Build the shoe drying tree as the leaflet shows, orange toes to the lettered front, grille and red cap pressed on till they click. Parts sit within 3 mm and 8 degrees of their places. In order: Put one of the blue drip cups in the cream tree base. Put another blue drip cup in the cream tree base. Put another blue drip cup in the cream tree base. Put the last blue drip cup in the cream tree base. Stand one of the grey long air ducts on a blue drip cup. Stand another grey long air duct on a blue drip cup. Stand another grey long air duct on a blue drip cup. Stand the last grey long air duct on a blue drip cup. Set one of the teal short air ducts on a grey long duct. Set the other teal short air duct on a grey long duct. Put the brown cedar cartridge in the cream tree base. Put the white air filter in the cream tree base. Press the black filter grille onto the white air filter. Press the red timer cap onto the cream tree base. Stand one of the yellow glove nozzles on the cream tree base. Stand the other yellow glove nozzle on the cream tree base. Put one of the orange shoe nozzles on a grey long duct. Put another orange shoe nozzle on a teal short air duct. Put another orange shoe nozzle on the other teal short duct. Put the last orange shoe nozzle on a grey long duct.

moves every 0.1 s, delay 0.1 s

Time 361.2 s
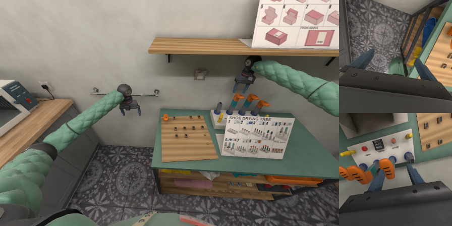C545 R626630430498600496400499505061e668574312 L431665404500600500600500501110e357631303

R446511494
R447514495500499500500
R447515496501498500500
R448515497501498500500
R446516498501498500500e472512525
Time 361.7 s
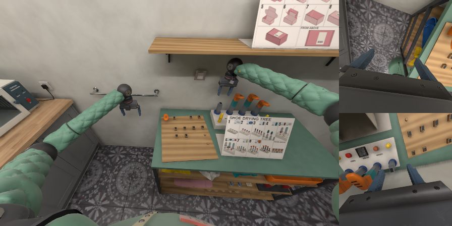C545 R597637428499600497400499503061e660580319 L432665404500600500600500501110e357631303

R448515499501498500500e470511526
R447516500e468512526
R448517501500498500500
R449518501500498500500
R449518500501498500500
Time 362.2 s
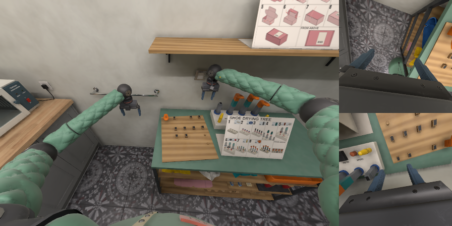C545 R569646428500600497400500499061e646585330 L432665404500600500600500501110e357631303

R449518499501498500500
R450518499501498500500
R449519499501498500500
R451520498501498500500
R450521497501498500500
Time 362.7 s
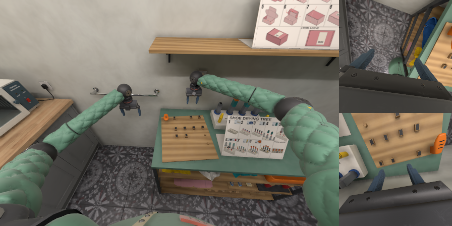C545 R542657428500600498400500496061e629592339 L432665404500600500600500501110e357631303

R452521497501498500500
R452521497
R451523495501498501500
R453523495
R453525494501498500500
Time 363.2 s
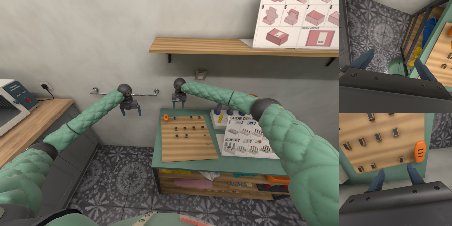C545 R516670426500600499400500492061e610599345 L432665404500600500600500501110e358631303

R458524495
R465523495
R475520496
R486515497
R494509497
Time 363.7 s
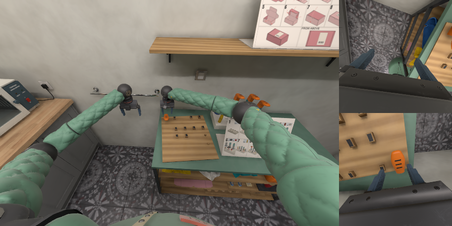C545 R497683424501600500400500491061e596606348 L433665403500600500600500501110e359631303

R500503498
hold
hold
hold
hold
hold
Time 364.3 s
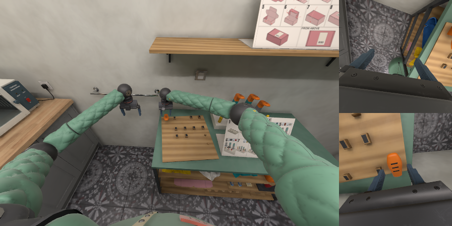C545 R496684424500600500400500491061e595606348 L433665404500600500600500501110e358631303

R502499500
R503499500
hold
hold
hold
hold
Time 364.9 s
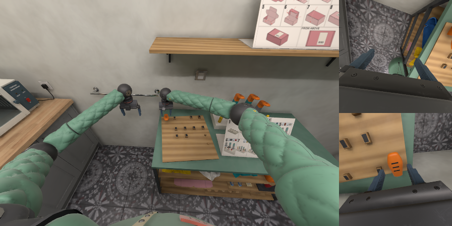C545 R496685424500600500400500491061e596606347 L433665404500600500600500501110e358631303

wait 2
R500504498
R500511497500501500500
R500519497
R501522498
R501518499
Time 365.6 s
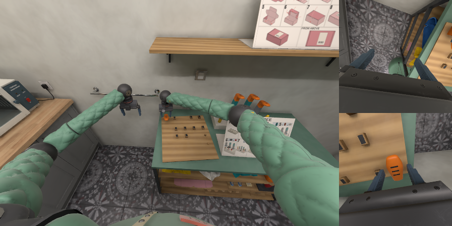C545 R496692424500600500400500492061e594610346 L433665404500600500600500501110e358631303

R501510499
R500503498
R501500498
hold
R501498499500500500475
hold
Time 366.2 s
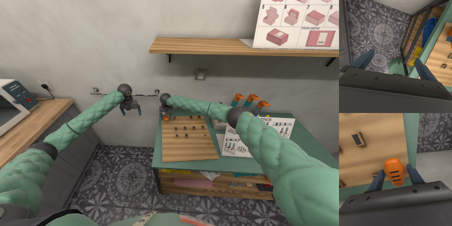C545 R496696424500600500400500492061e593611346 L433665404500600500600500501110e358631303

hold
hold
hold
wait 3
R501478499
R503459499
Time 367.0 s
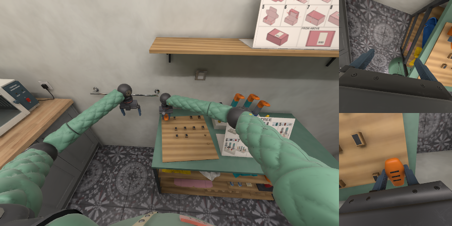C545 R496695423501600500400500492044e594610346 L433665404500600500600500501110e358631303

R515457500
R530469500500501500500
R543475502500502501500
R550477503
R553480503500502500500
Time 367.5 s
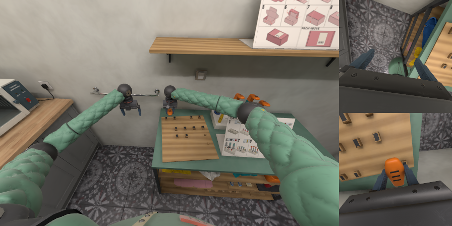C545 R510677425500600500400500494044e610602345 L433665404500600500600500501110e358631303

R554480503
R554481503
R553482503499501500500
R555482503500502500500
R553482503500502500500
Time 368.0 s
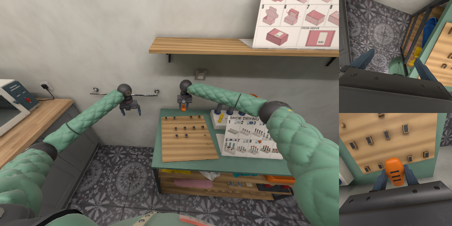C545 R537668427500600500400500496044e630596338 L432665404500600500600500501110e358631303

R554481503
R555481503500502500500
R555482503e521488490
R554481504500501500500
R553480504500501499500
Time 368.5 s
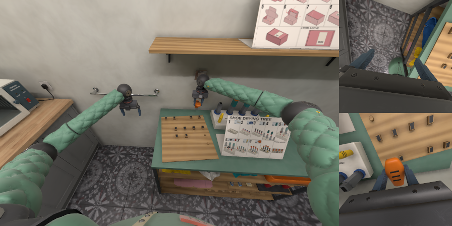C545 R565659430500600500400500499044e646589329 L432665404500600500600500501110e357631303

R554481504500502499500
R553483503500502500500
R553484503
R555485504500502500500
R550489503
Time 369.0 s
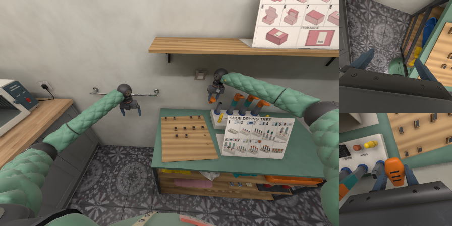C545 R594650433500600500400500502044e657583321 L432665404500600500600500501110e357631303

R544496502
R534504501500501499500
R520508500
R508508499
R502504499
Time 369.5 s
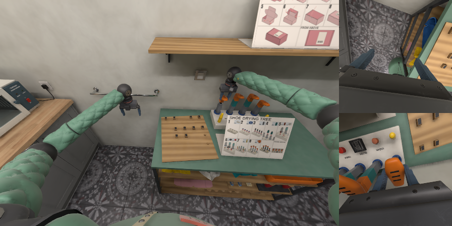C545 R611651435501600500400501504044e661583317 L432665404500600500600500501110e357631303

hold
hold
R499498498
hold
hold
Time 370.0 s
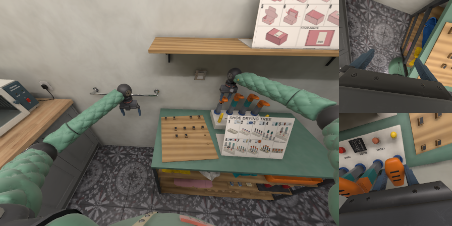C545 R612652434501600500400501504044e661583317 L432665404500600500600500501110e357631303

R499498499
R498498499
hold
hold
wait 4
R500500498499500501500
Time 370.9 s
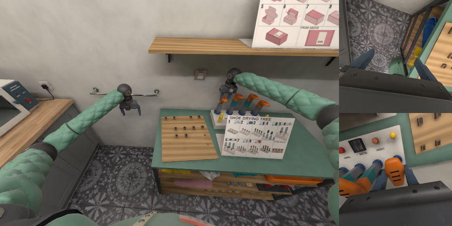C545 R611652434501600500400501504044e661583317 L432665404500600500600500501110e357631303

R500501498496500502500
R500502498495500502500
R499503498
R499504498
R500504498
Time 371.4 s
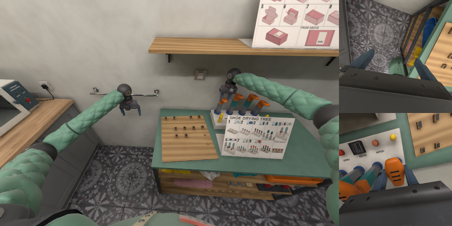C545 R612654434499600494400499504044e659584318 L432665404500600500600500501110e357631303

R500504499
R500505499
R499504499
R499504499
R500504499
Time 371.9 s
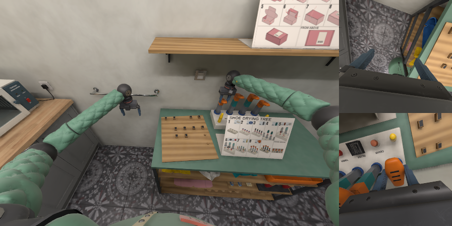C545 R611657434499600495400499504044e659586319 L432665404500600500600500501110e357631303

R500504498
R500502498
hold
R500499499
hold
hold
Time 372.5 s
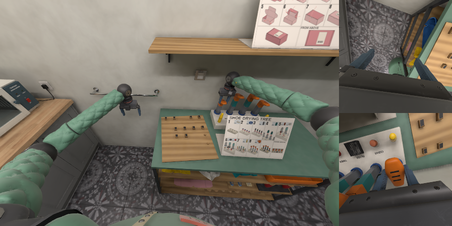C545 R612659434499600495400499504044e659587319 L432665404500600500600500501110e357631303

R500499499500500500517
hold
hold
hold
hold
hold
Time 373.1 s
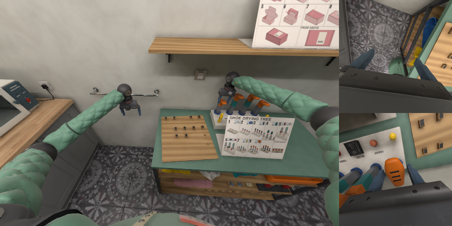C545 R612659434499600494400499504061e659587319 L432665404500600500600500501110e357631303

R499495498
R499488498
R498480494
R495471485501500500500
R489466476502500499529
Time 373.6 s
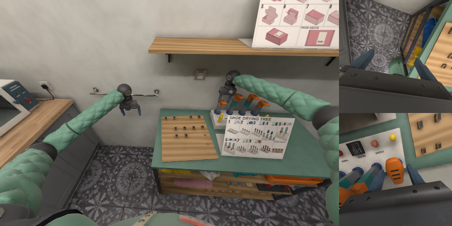C545 R611654432499600495400499504061e662584316 L432665404500600500600500501110e357631303

R483467470503500499500e511488491
R477472467503500499500
R475477468502500500500
R477481472501500500500
R481484477
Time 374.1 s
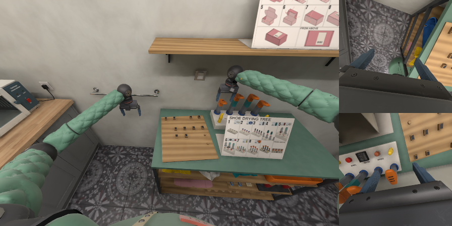C545 R601640417500600500400500503090e670579309 L432665404500600500600500501110e357631304

R486487482
R491491488
R495493492
hold
hold
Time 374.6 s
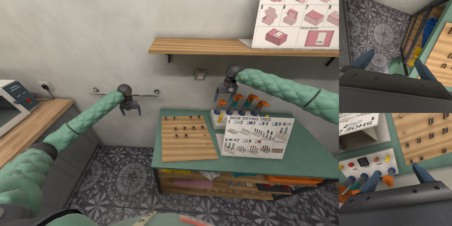C545 R596635410500600500400500504090e671578307 L432665404500600500600500501110e357631303

hold
hold
hold
hold
hold
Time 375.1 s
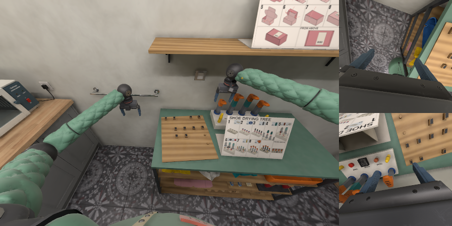C545 R596635410500600500400500504090e671578307 L432665404500600500600500501110e357631303

hold
hold
hold
